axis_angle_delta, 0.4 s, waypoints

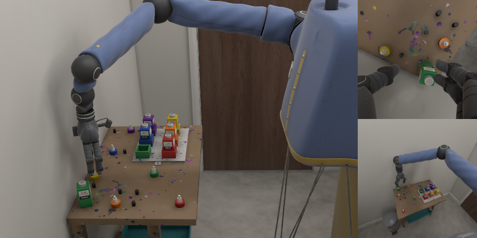R 858 110 140, 3 3 -100, -42 91 1, 70, tips 0 -47 176, 15 46 178, -15 45 178. Base. Camera 412 1325 946, 9 -88 -46, -100 -7 -6

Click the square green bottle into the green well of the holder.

position: 2.8 5.2 -1.3; rotation: 0.01 -0.17 -0.98 6.9; gripper: 7.1; thumb: 0.0 0.0 0.0; index: 0.0 0.1 0.0; middle: 0.0 0.0 0.0
